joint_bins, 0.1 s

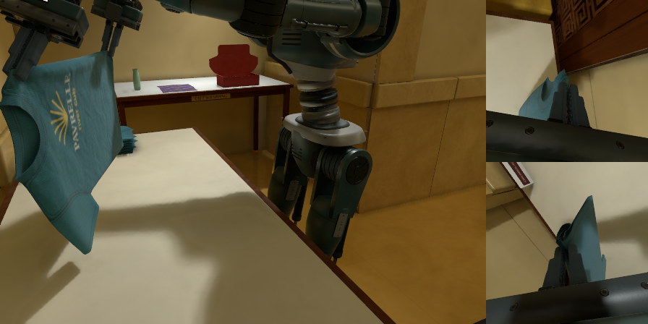R joints 104 31 -88 90 83 -89 -11, 561 -134 398, 37 -3 -93, -87 35 -36, 7. L joints 92 19 -72 50 42 -89 -81, 713 269 403, 49 42 -76, 86 -36 36, 4. Torso joints 498. Base. Camera 623 878 465, -37 -85 -37, -92 40 -1

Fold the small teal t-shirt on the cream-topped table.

127 124 128 116 126 132 112 18 128 128 130 127 128 127 135 0 128 128 128 128
